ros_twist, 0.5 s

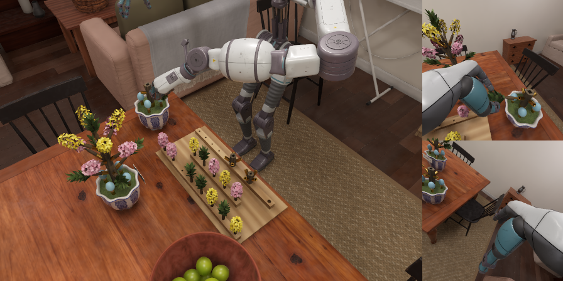R 469 -504 1114, 0 0 -100, 100 0 0, 119, tips 21 -14 152, 30 130 154, 6 130 155. L 710 43 1048, -4 -47 -88, -100 9 0, 20, tips 22 -30 153, 22 -87 155, 9 -55 83. Base. Camera 1184 900 1866, -42 -50 -76, -75 66 -1

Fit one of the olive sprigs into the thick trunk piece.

right_twist: {linear: {x: 0.000, y: 0.000, z: 0.000}, angular: {x: 0.00, y: 0.00, z: 0.00}}
right_gripper: {position: 0.119}
right_thumb: {thumb_x: 0.000, thumb_y: 0.000, thumb_z: 0.000}
right_index: {index_x: 0.000, index_y: 0.000, index_z: 0.000}
right_middle: {middle_x: 0.000, middle_y: 0.000, middle_z: 0.000}
left_twist: {linear: {x: -0.003, y: -0.022, z: -0.013}, angular: {x: 0.01, y: -0.01, z: 0.02}}
left_gripper: {position: 0.005}
left_thumb: {thumb_x: 0.000, thumb_y: 0.000, thumb_z: 0.000}
left_index: {index_x: 0.000, index_y: 0.000, index_z: 0.000}
left_middle: {middle_x: 0.000, middle_y: 0.000, middle_z: 0.000}
cmd_vel: {linear: {x: 0.000, y: 0.000}, angular: {z: 0.000}}
